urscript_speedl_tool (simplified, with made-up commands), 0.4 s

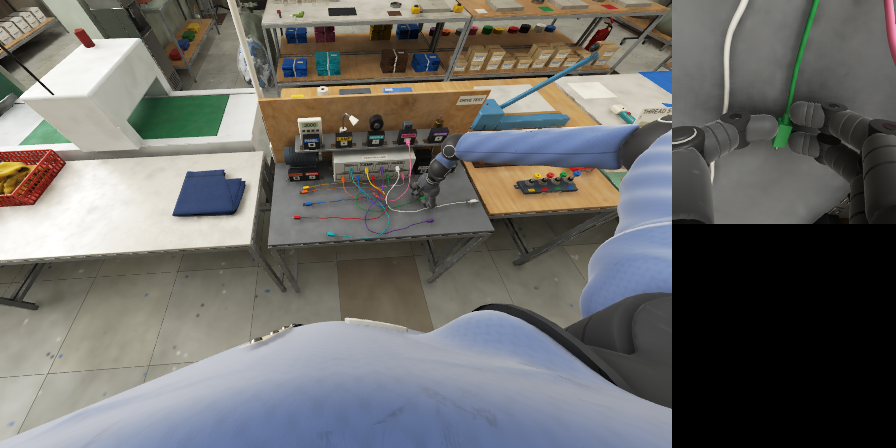R 409 871 670, 7 98 19, -48 -13 87, 9, tips 0 -17 159, 15 14 161, -15 15 161. Base. Camera 877, 0 85 52, 100 0 0

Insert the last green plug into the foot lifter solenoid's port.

speedl(in_tool([0.001, 0.001, 0.001, 0.00, 0.00, 0.00]), a=5)
rq_move(255)
set_thumb([0.000, 0.030, -0.015])
set_index([0.000, -0.013, -0.011])
set_middle([0.000, -0.025, -0.009])
set_base([0.000, 0.000, 0.000])
